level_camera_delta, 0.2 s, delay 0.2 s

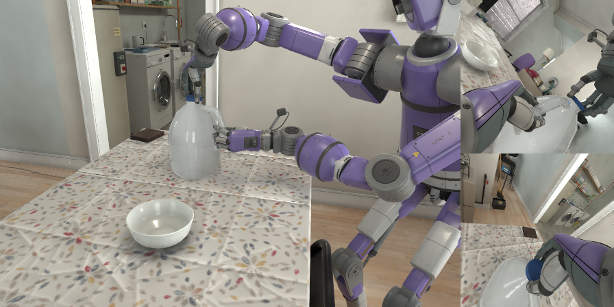R -107 233 1008, 1 100 0, -48 0 88, 43, tips 15 18 124, 21 77 125, 4 77 125, -12 72 122. L -28 324 964, -71 5 71, 71 0 71, 0, tips 17 -39 124, 26 -52 126, 4 -50 123, -13 -51 122. Camera 481, 1 38 92, 100 -3 0

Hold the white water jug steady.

R501500496499409500484t500518497i499490499m500494499r500499500 L500499500500500501500t502483494i494515494m500500500r500499501
